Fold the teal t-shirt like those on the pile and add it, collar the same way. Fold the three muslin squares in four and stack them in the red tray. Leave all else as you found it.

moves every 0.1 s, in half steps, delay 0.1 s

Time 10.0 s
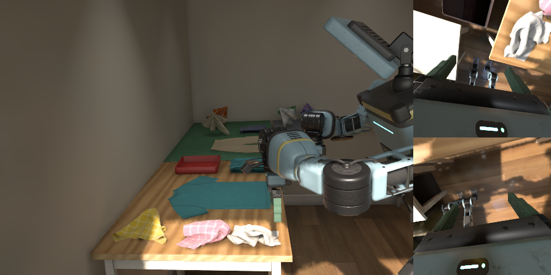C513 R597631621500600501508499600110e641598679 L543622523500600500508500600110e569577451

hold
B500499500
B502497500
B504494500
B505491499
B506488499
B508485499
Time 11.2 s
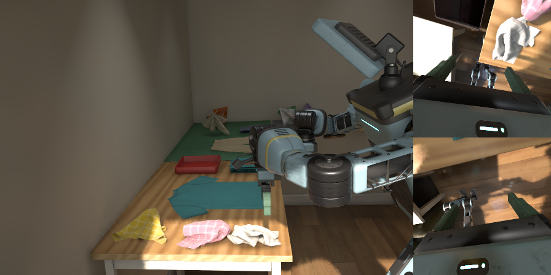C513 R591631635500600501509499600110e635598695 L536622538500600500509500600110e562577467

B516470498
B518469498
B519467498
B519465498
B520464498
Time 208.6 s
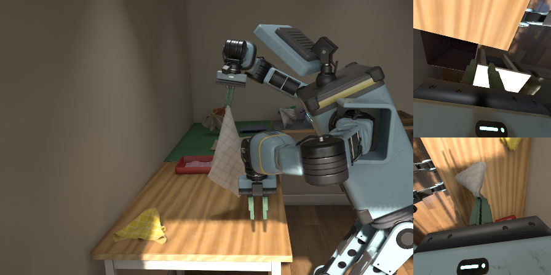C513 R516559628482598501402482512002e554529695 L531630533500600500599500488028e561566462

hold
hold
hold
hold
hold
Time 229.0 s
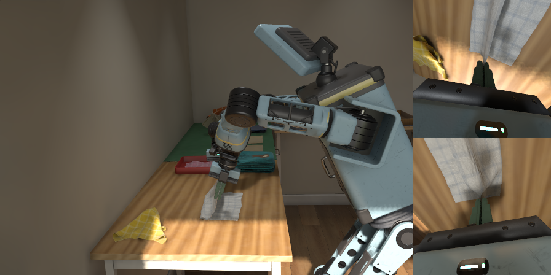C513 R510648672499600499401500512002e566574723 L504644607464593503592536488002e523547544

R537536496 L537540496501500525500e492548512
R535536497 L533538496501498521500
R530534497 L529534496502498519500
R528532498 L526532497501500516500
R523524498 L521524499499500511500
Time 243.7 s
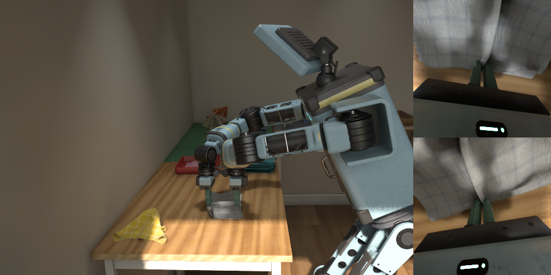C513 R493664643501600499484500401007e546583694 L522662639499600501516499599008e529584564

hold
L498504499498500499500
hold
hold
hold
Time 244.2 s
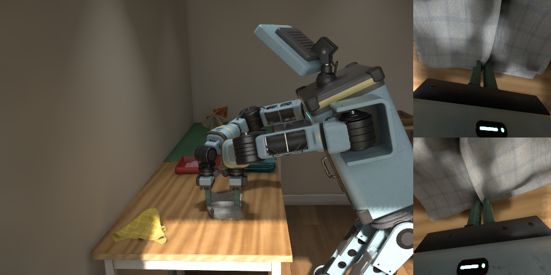C513 R493664643501600499484500401007e546583694 L522662639499600500516500599008e529584565

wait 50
L501502498
R500500500 L501500498
R500498500 L500498500
R499492502 L500492500500500500495
R499486502500500500495 L500486500
R500480500 L500480500
R501478498 L500478500
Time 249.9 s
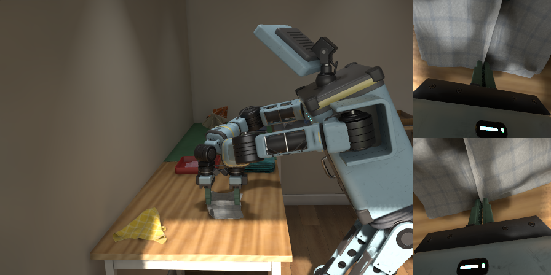C513 R493662643502600499484500401002e546582694 L522660639499600500516500599003e528583564

R500482500 L500482500501500503500
R500488500 L500488500
L500494500500500500500
R500498500498500499500
hold
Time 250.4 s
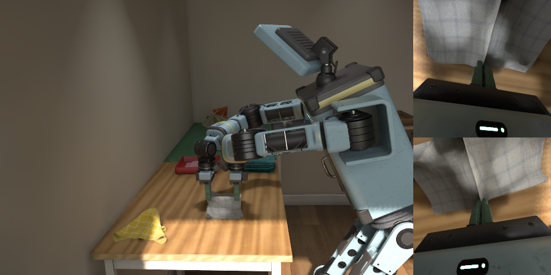C513 R493658643502600499484500401002e546580695 L522656639498600501516500599003e527581564

hold
R500500500 L502498501
R500488500 L502488501
R500472500 L500472500
R500454500 L498454499
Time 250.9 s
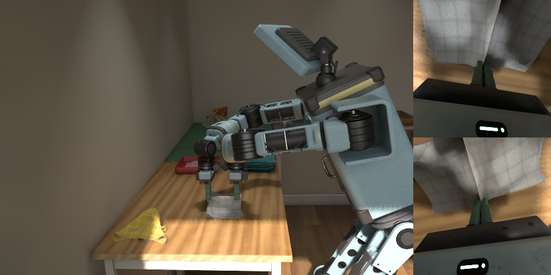C513 R493656643502600499484499401002e546579696 L522654639498600501516500599003e527580563

R502442501501500498500e499464506 L500442500e494462495
R502434501 L500436500499500502500e495456497
R500430500 L498430499e494458495
R500428504499506497500 L499426497499506502500e495458491
R500422509498512495500 L495422497501514503500e495456487
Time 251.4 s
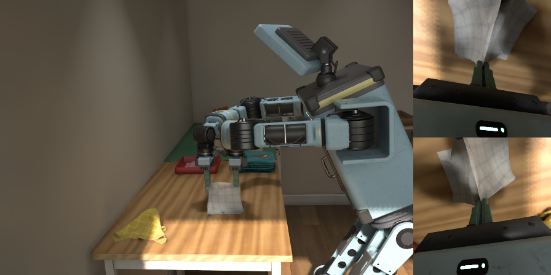C513 R494639643503600499483499401002e546569698 L522638638497600501517500599003e525569561

R498430510498518495500 L493432497500520504500e497460488
R498450510498522495500 L493450492500522504500e497470488
R495460511496528498500 L487460490498526504500
R493470510497532501500 L483470485497532501500
R492476507497532501500 L480478482497534501500
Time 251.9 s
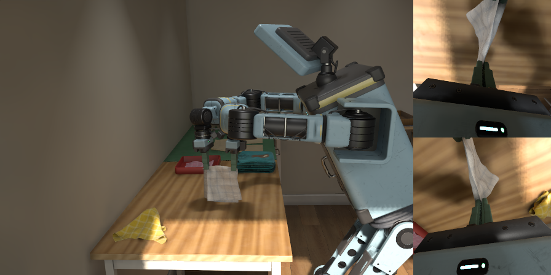C513 R493624646505600496463498407002e547563700 L519622636493600501537501593003e524561558

R490478506497532501500 L475478479498532504500
R490482506497534501500 L471480477496532503500
R490484506497534501500 L470484475497534501500
R490486506496534503500 L468486474497534501500
R489488504496532503500 L467488476496532503500
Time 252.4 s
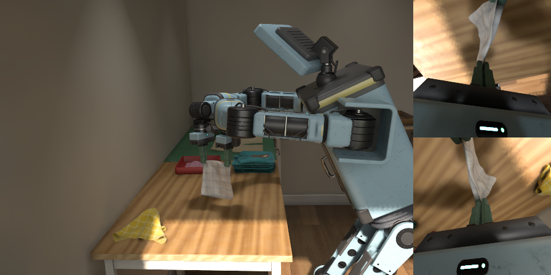C513 R490618648502600492436495424002e549561702 L512617630492600502564504576003e523559552

R490488502497532501500e503490504 L466490477496532503500
R490490502496532500500e503488504 L467492480499532502500e497490483
R490492502497532501500 L467492482499534502500
R492492503499534502500 L468490485498534504500
R491492500498534504500 L468494485498532504500
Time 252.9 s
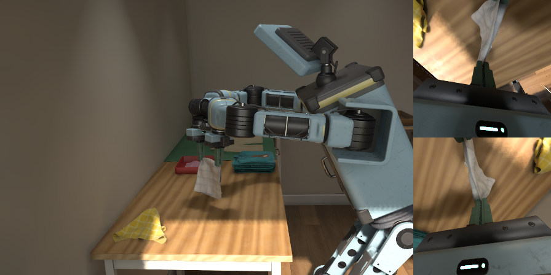C513 R487616649497599490416492447002e549559703 L503614625490600502585507553003e522557547

R492492498498532504500 L465492485498532504500
R493492497499532502500 L464492487499534502500
R493492497499532502500 L464494487501534503500
R491494496498532504500 L461496488500532504500
R491496496498534504500 L461494488500532504500
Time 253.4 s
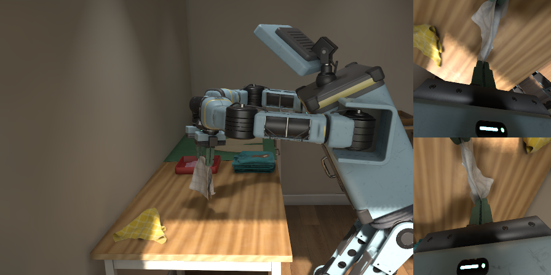C513 R485613648491599491404489476002e549558703 L493612621489599505597510524003e522558544

R494496495499534502500e498488495 L460494490498534504500
R494496495499532502500 L459496489498534504500
R492496494499530502500 L461498493501530503500
R494498495499526502500 L465500494501526503500
R495498496499520502500 L473500496499520502500
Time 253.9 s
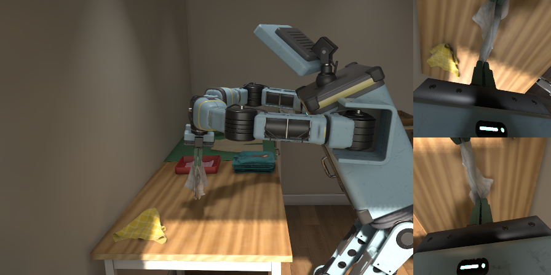C513 R483612647486599493401487506002e549557701 L482611619488599508599513495003e522559544

R497500496499514502500 L483500499499514502500
L492500498
L498500499500502500500
hold
hold
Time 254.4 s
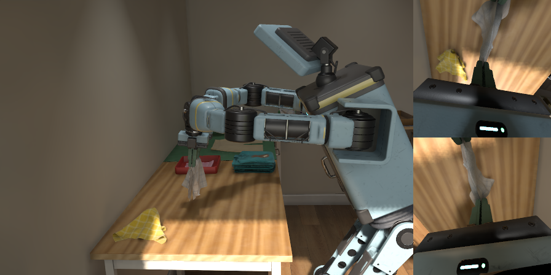C513 R483612646485599494402485514002e548557701 L479611618488599509598513486003e522560545

L500500500
hold
hold
hold
hold
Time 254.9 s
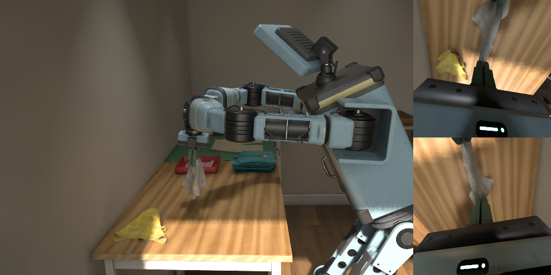C513 R483612646485599494402486514002e548557701 L479611618488599509598513486003e522560545

hold
hold
hold
hold
hold
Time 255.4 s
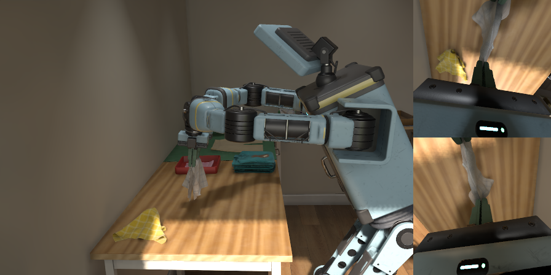C513 R483612646485599494402486514002e548557701 L479611618488599509598513486003e522560545

hold
hold
B500498500
B501495500
B501493500
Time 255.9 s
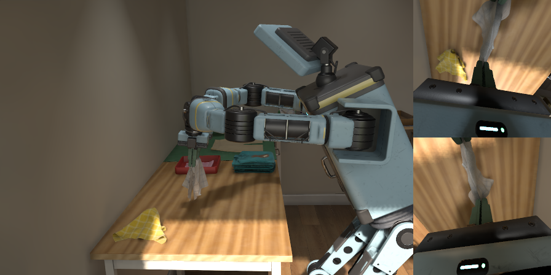C513 R483612646485599494402485514002e548557702 L479611618488599509598513486003e522560546

B501490500
B502487500
B502484500
B503482500
B503480500
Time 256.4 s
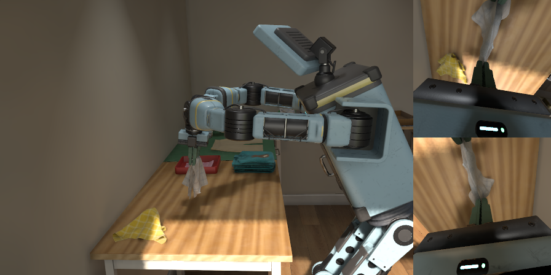C513 R482612653485599494402486514002e548557710 L479611625488599509598513486003e522560553

B503478500
B503475500
R500500500 B504473500
B504471500
B504469500
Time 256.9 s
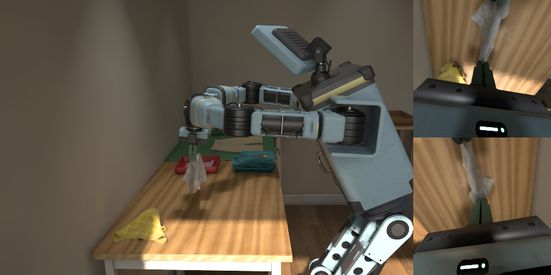C513 R482612667485599494402485514002e548557723 L479611639488599509598513486003e521560567

B505467501
B505466501
B505465500
B505464500
B505463500
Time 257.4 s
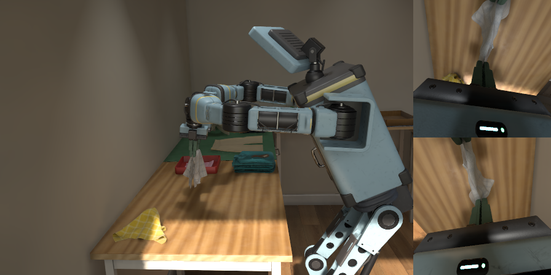C513 R482612685485599494402486514002e548557742 L478611657488599509598513486003e521560586

B506462500
B506461500
B506460500
B505460500
B505460500
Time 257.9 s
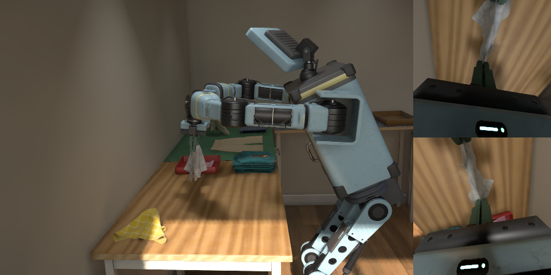C513 R481612707485599494402486514002e547557764 L478611679488599509598513486003e521560608

B505461500
B506461501
B506461501
B506462500
B505463500
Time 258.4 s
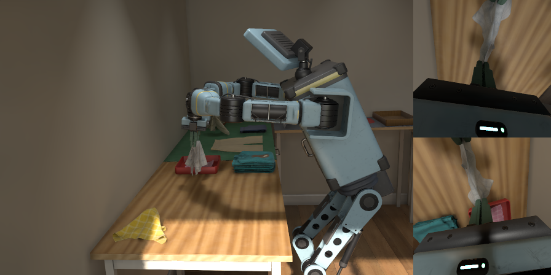C513 R481612728485599494402486514002e547557786 L477611700488599509598513487003e520560629

B505464500
B505465500
B505467500
B504469500
B504471500
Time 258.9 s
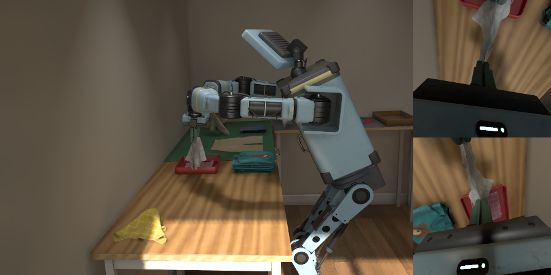C513 R480612748485599494402486514002e546557804 L477611720488599509598513486003e520560648

B504472500
B504474500
B503476500
B503478500
B503481501
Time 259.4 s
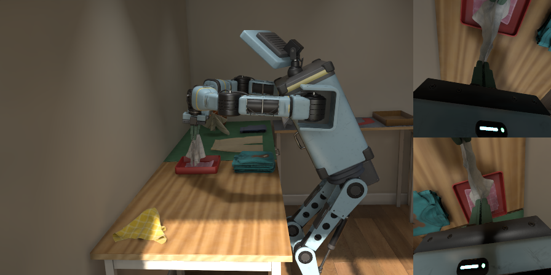C513 R480613762485599494402486514002e546557818 L477611734488599509598513486003e520560662

B502484500
B502486500
B502489500
B501492500
B500494500
